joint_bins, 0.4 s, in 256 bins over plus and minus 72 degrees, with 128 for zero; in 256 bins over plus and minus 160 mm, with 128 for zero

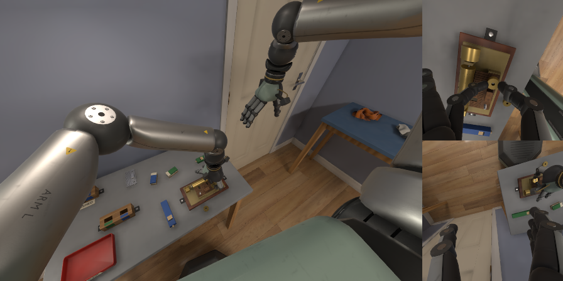R joints -28 136 31 103 -74 36 42, 502 -379 351, 0 0 -100, 0 100 0, 126, tips 0 -75 145, 23 74 147, 0 74 147, -23 74 147. L joints 99 -18 -120 81 -58 13 -148, 432 -148 66, 0 0 -100, -93 -36 0, 16, tips 0 18 144, 23 -101 130, 0 -15 146, -23 -101 131. Torso joints 782. Base. Camera 131 -30 690, 66 -23 -71, -34 -94 0

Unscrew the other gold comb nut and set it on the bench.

128 128 128 128 128 128 128 255 128 128 128 128 128 128 128 128 128 128 128 128 117 132 141 124 113 117 201 0 128 129 128 128 133 131 128 126 129 128 132 132 128 128 128 128
